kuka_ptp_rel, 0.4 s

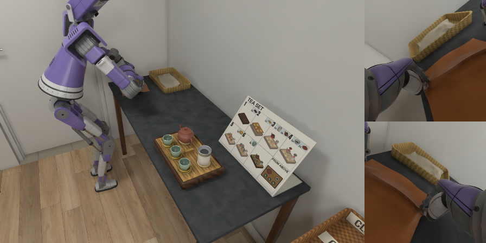R joints 62 23 -82 119 2 -96 84, 379 15 799, 2 0 -100, 100 -1 2, 0, tips 14 36 123, 21 47 125, 7 47 122, -13 47 121. L joints 10 43 -15 130 13 -68 39, 380 229 797, 1 1 -100, -100 1 -1, 0, tips 15 -49 120, 23 -57 126, 4 -54 125, -13 -49 122. Torso joints 442. Base. Camera -65 -1518 1636, 38 72 -59, 89 -45 3

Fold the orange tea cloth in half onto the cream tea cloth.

R: PTP_REL {A1 1.17, A2 -0.51, A3 1.59, A4 1.77, A5 1.67, A6 -2.84, A7 -1.44}
L: PTP_REL {A1 1.28, A2 0.80, A3 0.90, A4 2.26, A5 1.91, A6 -3.03, A7 0.04}
